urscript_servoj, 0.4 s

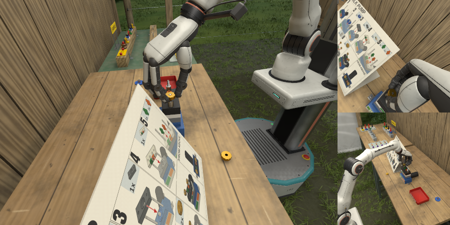R joints -23 28 71 -24 53 3, 752 286 175, -1 0 -100, 98 19 -1, 21, tips 21 42 177, 30 84 178, 6 85 178, -18 79 173, -39 82 155. Torso joints 432. Camera 826 693 439, -12 -77 -63, -98 20 -6
servoj([-0.3985, 0.4950, 1.2366, -0.4138, 0.9172, 0.0514])
rq_move(216)
set_thumb([0.021, 0.042, 0.177])
set_index([0.030, 0.084, 0.178])
set_middle([0.006, 0.085, 0.178])
set_ring([-0.018, 0.079, 0.173])
set_little([-0.039, 0.082, 0.155])
set_torso([0.432])

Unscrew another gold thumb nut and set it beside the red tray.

servoj([-0.3548, 0.5032, 1.2080, -0.1996, 0.9240, -0.2994])
rq_move(244)
set_thumb([0.022, 0.055, 0.174])
set_index([0.030, 0.077, 0.176])
set_middle([0.006, 0.081, 0.176])
set_ring([-0.018, 0.080, 0.173])
set_little([-0.039, 0.083, 0.155])
